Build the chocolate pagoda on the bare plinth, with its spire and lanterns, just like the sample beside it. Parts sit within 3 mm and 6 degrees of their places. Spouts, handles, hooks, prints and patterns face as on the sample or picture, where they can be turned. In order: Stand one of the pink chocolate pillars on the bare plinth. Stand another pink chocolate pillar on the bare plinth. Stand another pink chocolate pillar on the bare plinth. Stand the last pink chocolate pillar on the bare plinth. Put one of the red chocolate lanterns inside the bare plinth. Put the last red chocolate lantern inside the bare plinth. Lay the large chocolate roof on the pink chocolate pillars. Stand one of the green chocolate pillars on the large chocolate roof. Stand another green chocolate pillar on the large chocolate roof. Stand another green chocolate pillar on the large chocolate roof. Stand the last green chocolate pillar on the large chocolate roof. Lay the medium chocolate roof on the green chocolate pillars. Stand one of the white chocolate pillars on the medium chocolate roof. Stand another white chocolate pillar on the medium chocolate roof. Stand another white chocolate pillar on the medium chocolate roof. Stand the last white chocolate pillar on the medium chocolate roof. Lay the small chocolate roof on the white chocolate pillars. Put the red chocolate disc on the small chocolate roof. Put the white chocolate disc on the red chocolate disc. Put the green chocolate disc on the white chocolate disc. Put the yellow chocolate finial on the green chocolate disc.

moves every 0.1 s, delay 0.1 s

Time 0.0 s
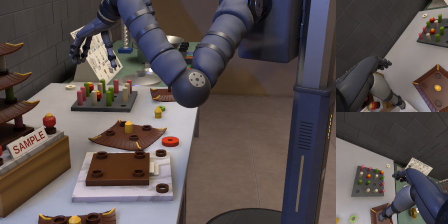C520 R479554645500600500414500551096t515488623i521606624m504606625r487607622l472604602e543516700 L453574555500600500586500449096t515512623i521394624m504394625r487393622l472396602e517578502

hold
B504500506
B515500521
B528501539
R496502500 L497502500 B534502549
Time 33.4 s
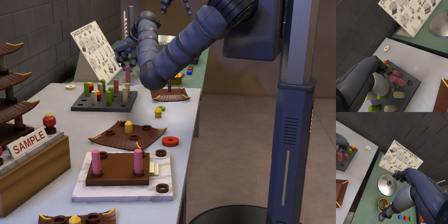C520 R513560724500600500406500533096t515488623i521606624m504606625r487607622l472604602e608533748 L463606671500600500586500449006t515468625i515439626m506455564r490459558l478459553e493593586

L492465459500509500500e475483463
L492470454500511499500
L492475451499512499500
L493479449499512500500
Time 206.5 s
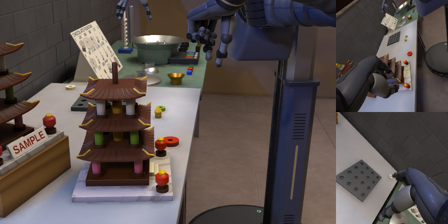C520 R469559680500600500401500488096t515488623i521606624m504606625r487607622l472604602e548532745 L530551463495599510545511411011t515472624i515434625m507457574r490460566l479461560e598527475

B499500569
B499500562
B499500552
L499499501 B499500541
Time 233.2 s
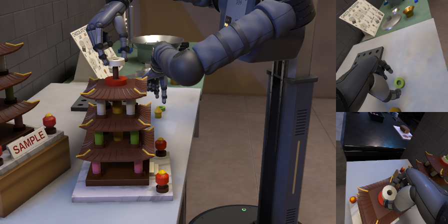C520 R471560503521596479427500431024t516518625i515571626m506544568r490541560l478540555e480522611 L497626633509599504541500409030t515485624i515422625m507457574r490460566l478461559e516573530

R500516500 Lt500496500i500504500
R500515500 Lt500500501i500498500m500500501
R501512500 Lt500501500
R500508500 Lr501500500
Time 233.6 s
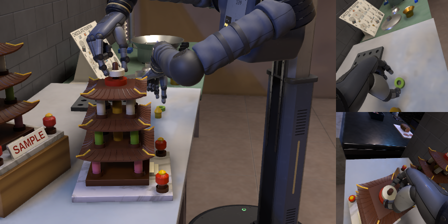C520 R471567503521596479427500431024t516518625i515571626m506544568r490541560l478540555e480525612 L497626633509599504541500409026t515482624i515425625m506457574r489460566l478461559e516573530

R500503500 Lt500501500
hold
hold
hold
Rt499503500i500497500 L500505500
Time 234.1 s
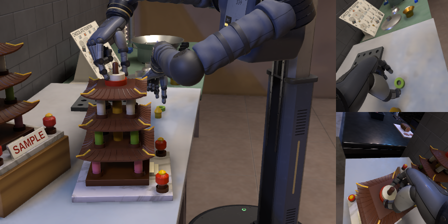C520 R471569503520596479427500431024t516518625i515571626m506544568r490541560l478540555e480526612 L497626633509599504541500409029t515484625i515423625m506457574r490460566l478461559e516573530

Rt500501500i500500501 L501511500e501502501
Rt500498500i500502500 L501516500
Rt500497500i500503500 L500517500
Rt500496500i500504499 L500515500
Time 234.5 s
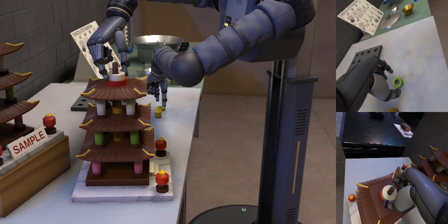C520 R471569503520596479427500431026t516518625i515572626m506544568r490541560l478540555e480526612 L497630633509599504540500409029t515484625i515423625m506457574r490460566l478461559e516574531

Rt500494500i500508500m500500502r500500501l500500501 L500511500
Rt500497500m500499504r500499503l500499502 L500506500
Ri500504500m500499505r500499504l501498503 L500502500
Rr500499503l501499503
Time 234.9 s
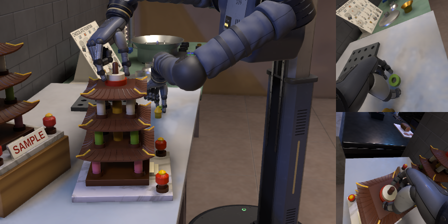C520 R471569503520596479427500431034t516512625i515580626m506544569r490541562l478540556e480526612 L497635633509599504540500409029t515484625i515423625m506457574r490460566l478461559e518576531

Rm500500503r500500502
R500499500r500500502 Lt500495499i500503500
R500494500l500500501 Lt500494500i500504501
R501489500 Li500504501
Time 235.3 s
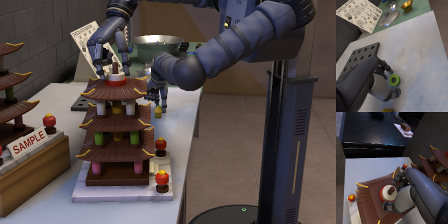C520 R471569503521596479427500431034t516512625i515581626m506543574r490540565l479539559e480526612 L497635633509599504540500409026t515482624i515424625m506457574r490460566l478461559e518576531

R501483500 Lt500496500i500505500
R500478502 Lt500496500i500507500
R498474512 Lt500496500i500507500
R495474524501501501500 Lt500496500i500506500
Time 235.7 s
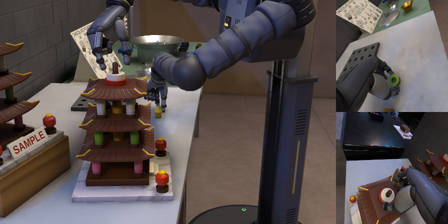C520 R471561504520596479427500431034t516512625i515581626m506543574r490540566l479539559e480523612 L497635633509599504541500409018t515476624i515430626m506457574r490460566l478461559e518576531

R493482539 Lt500499499i500503499
R492491549502501501500 Lt500495499i501507498m500500499r500500499
R491499554503501501500 Lt500492498i501509498m500500497r500500497l501500497
R491503555503501502500 L500500500i501508498
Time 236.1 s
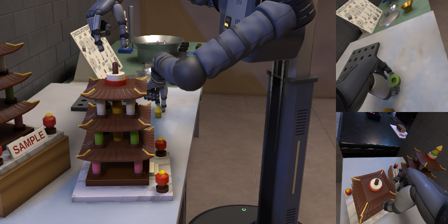C520 R468554521518596480426500433034t516512625i515581626m506543574r490540566l479539559e474517625 L497635633509599504541500409016t515476624i515432625m506457574r490460565l478461559e518577531

R492505555503501502500 Lm500500497r500500497
R493506555504501502500 Lt501492499m500500497r500500497l500500498
R493507555504501502500 Lt501493499m500500497l500500498
R493507554504502502500 Lm500500497r500500497l500500498
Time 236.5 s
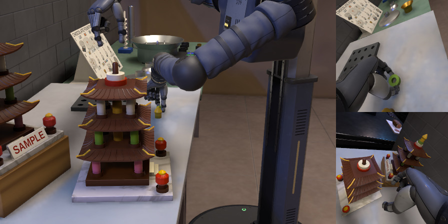C520 R464556544514598484425500434034t516512625i515581626m506543574r490540566l479539559e469516647 L497635633509599504541500409016t515476624i515433625m507456570r491460561l479461556e518576531

R493508554504503502500 Lm500500497l500499498
R493508554504503502500
R494508554504504502500 Li501506499m500500497r499499498l500499498
R495508554504505503500
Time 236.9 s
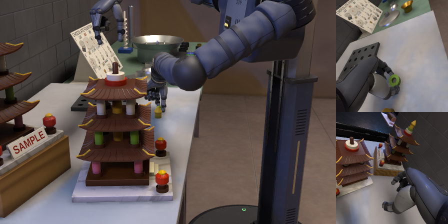C520 R461560568510599488422501437034t516512625i515581626m506543574r490540566l479539559e469517668 L497635633509599504541500409016t515476624i515433625m507456567r491460559l479460553e518576531

R495509554505506503500
R495509554504506502500 Lt501492498m500499499r500498499
R495509554504506502500
R495509554504507502500
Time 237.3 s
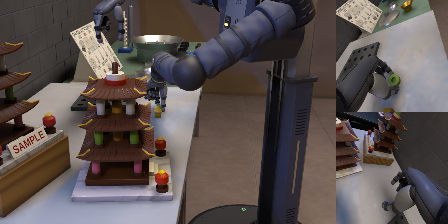C520 R458564591506600493417501444034t516512625i515581626m506543574r490540566l479539559e474520687 L497635633509599504541500409016t515475624i515432625m507456564r490458557l478459552e518576531

R496509554504508502500e524506541
R496510553503508502500e528507542
R496510553503507502500
R497510553503506501500
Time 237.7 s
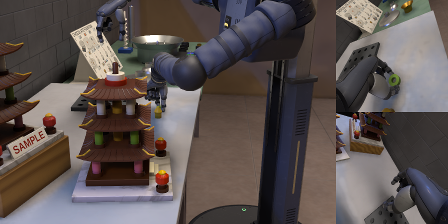C520 R456568614502600497411500454034t516512625i515581626m506543574r490540566l479539559e484523706 L497635633509599504541500409016t515475624i515432626m507455564r490457557l478459552e518576531

R497509553503505501500
R497509551502505501500
R498508544
R499506536
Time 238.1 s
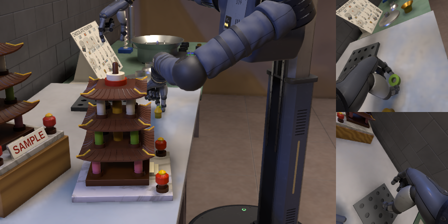C520 R455572637500600500408500461034t516512625i515581626m506543574r490540566l479539559e500529722 L497635633509599504541500409016t515475624i515432626m507455564r490457557l478459552e518576531

R500505526
R500504517
R500502508
hold
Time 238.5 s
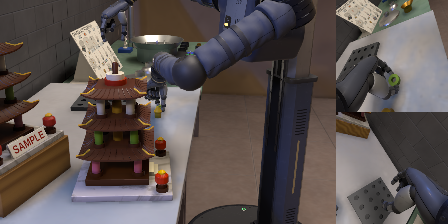C520 R455574647500600500408500461034t516512625i515581626m506543574r490540566l479539559e512533729 L497635633509599504541500409016t515475624i515432626m507455564r490457557l478459552e518576531

hold
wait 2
L500495500
L500488499
L498480494
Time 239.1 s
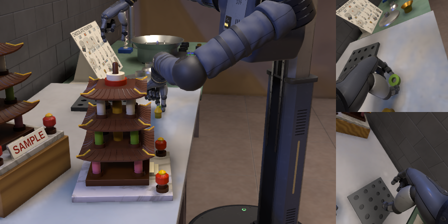C520 R454574647500600500408500461034t516512625i515581626m506543574r490540566l479539559e512533730 L497634633509599504540500409016t515475624i515432626m507455564r490457557l478459552e517576531

L497475487
L495469478
L493465469
L491463463500499500500
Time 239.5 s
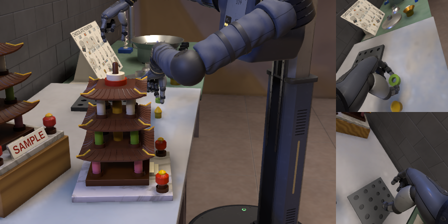C520 R454574647500600500408500461034t516512625i515581626m506543574r490540566l479539559e512533730 L496626630509599504541500409016t515475624i515432626m507455564r490457557l478459552e516571525

L490464459e505472464
L490465458500499500500
R500500500 L490466457500499500500
L491468456500498499500
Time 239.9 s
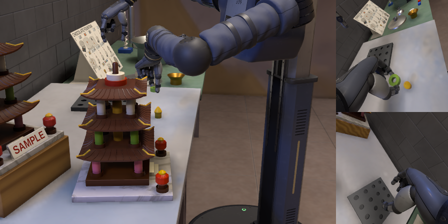C520 R454574647500600500408500461034t516512625i515581626m506543574r490540566l479539559e512533730 L491608611508600505542501409016t515475624i515432626m507455564r490457557l478459552e519560510

L490469456
L490470456499498499500
L490470455499498500500
L490470454500498500500
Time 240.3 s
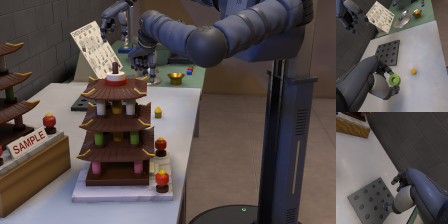C520 R454574647500600500408500461034t516512625i515581626m506543574r490540566l479539559e512533730 L488595592509599505544500410016t515475624i515432626m507455564r490457557l478459552e526551496

L490471454
L490472453500499499500
L490474453e521485481
L490474453499499500500
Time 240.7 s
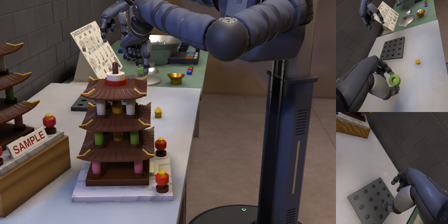C520 R454574647500600500408500461034t516512625i515581626m506543574r490540566l479539559e512533730 L483582573509599505546500411016t515475624i515432626m507455564r490457557l478459552e536545485

L490474453t502494499i501508498
L490475452
L490476451
L491477451
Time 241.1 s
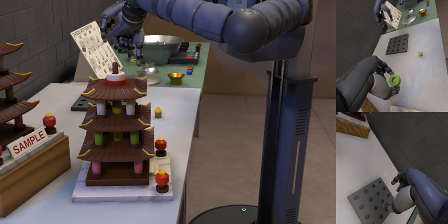C520 R454574647500600500408500461034t516512625i515581626m506543574r490540566l479539559e512533730 L479571552509600505547500412016t516475624i515433625m507455564r490457557l478459552e544540479

L491478451
L491479450e508489495
L491481450t499493499i500507499e507489496
L492483450
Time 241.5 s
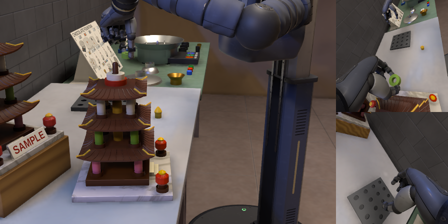C520 R454574647500600500408500461034t516512625i515581626m506543574r490540566l479539559e512533730 L476562531509600505547500412016t517475624i515433625m507455564r490457557l478459552e549537476

L492485451
L494489457
L495495465
L497501476
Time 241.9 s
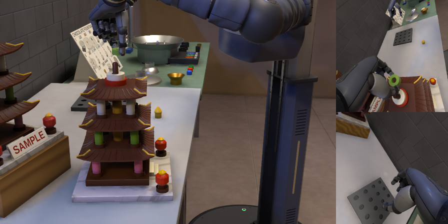C520 R454574647500600500408500461034t516512625i515581626m506543574r490540566l479539559e512533730 L473556512509600505547500412016t515475624i515433626m507455564r490457557l478459552e550534476

L498504485
L499503493
hold
hold
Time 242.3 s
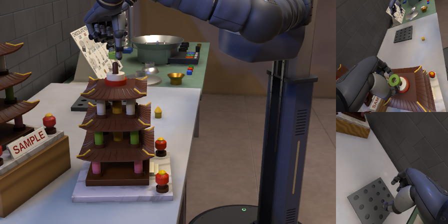C520 R454574647500600500408500461034t516512625i515581626m506543574r490540566l479539559e512533730 L472556503509599505547500412016t515475624i515433626m507455564r490457557l478459552e550534476

hold
hold
L500502501
L500504501
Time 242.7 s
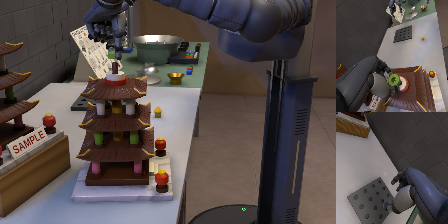C520 R454574647500600500408500461034t516512625i515581626m506543574r490540566l479539559e512533730 L472556503509600504547500412016t515475624i515433626m507455564r490457557l478459552e550534476

L500506501
L500506500501500500500
L500507500
L500509500
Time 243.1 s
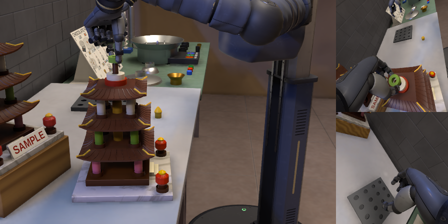C520 R454574647500600500408500461034t516512625i515581626m506543574r490540566l479539559e512533730 L472559503509599505547500412016t515475624i515433626m507455564r490457557l478459552e550535476

L500513500e503501498
L500516500e504502498
L500513500e502504499
L500508500e500506500
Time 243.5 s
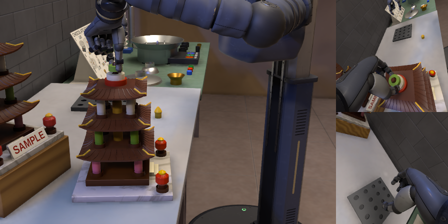C520 R454574647500600500408500461034t516512625i515581626m506543574r490540566l479539559e512533730 L471564503509599505547500412016t515475624i515433626m507455564r490457557l478459552e551536475

L500504500e499502500
hold
hold
hold
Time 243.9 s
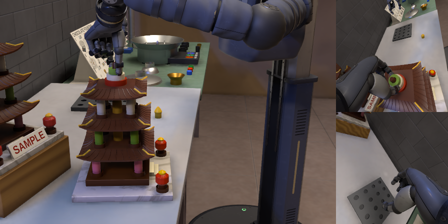C520 R454574647500600500408500461034t516512625i515581626m506543574r490540566l479539559e512533730 L471566503509599505547501412016t515475624i515433626m507455564r490457557l478459552e551537475

Lt500495499i501505499
Lt500498500i500502500
Lt500501500i500499500
L501500500t500502500i500498500
L501495500t500503500i500497500
L500489500t500504500i500496500
L500482500t500505500i500493500m500501504r500500502l500501503
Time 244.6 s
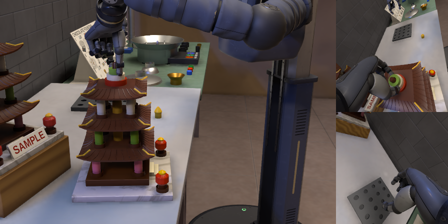C520 R454574647500600500408500461034t516512625i515581626m506543574r490540566l479539559e512533730 L472566503509599505547500412019t515477625i515431626m507455564r490457557l478459552e551537475

L500479504t500503500i500495500m500500506r500503504
L501483519m500500506r500503504
L501490536m500500506r500500502l500500502
L503499547r500500502
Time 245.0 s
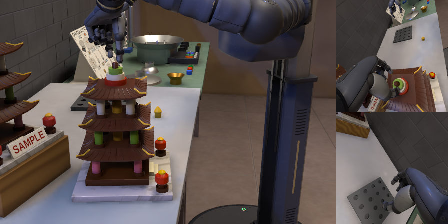C520 R454574647500600500408500461034t516512625i515581626m506543574r490540566l479539559e512533730 L472558506509599505547501412027t515482625i515424626m507456569r490460561l478460555e550535476

L504506553r500500502l501500502e495502502
L506512554500501500500m499500501r500500502e495502503
L507514553500502500500r500500502l500500502
L508516552501503500500m500500501r500500502l500500502
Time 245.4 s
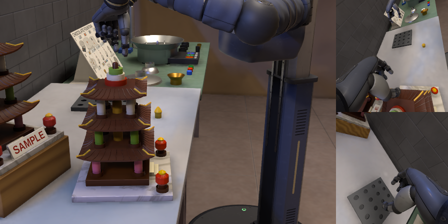C520 R454574647500600500408500461034t516512625i515581626m506543574r490540566l479539559e512533730 L473559528509600505547500412027t515482625i515424626m507456573r490460563l479460557e548535477

L509518552501504500500r500500502
L510520551500504500500r500500502
L510520551500504500500l501500501e484507511
L511522550501504500500e481506514
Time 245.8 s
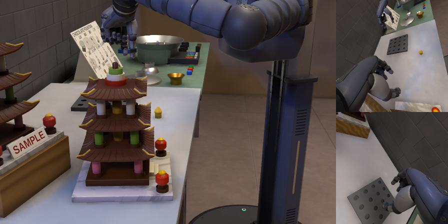C520 R454574647500600500408500461034t516512625i515581626m506543574r490540566l479539559e512533730 L477567550509599504542500409027t515482625i515424626m507456574r490459565l478460559e542539480

L511523549501504500500
L512524548500504500500
L512525547500504500500
L513528546500504501500
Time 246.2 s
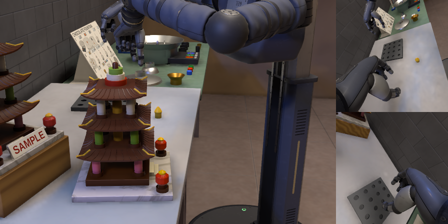C520 R454574647500600500408500461034t516512625i515581626m506543574r490540566l479539559e512534730 L481577571510599504536500407027t515482625i515424626m507456574r490459566l479460559e533542487

L513529546500504501500
L513530544501504500500
L514532543501504500500e483514525
L514535540500503500500
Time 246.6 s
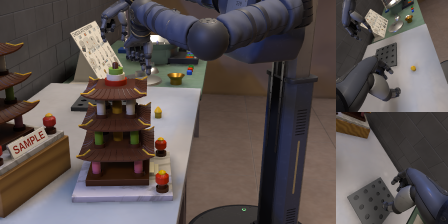C520 R454574647500600500408500461034t516512625i515581626m506543574r490540566l479539559e512534730 L486589591510599503531500405027t515482625i515424626m507456574r490459566l479460559e525549497

L514537538500503500500
L513540534500503500500
L510540529500503501500
L508538520
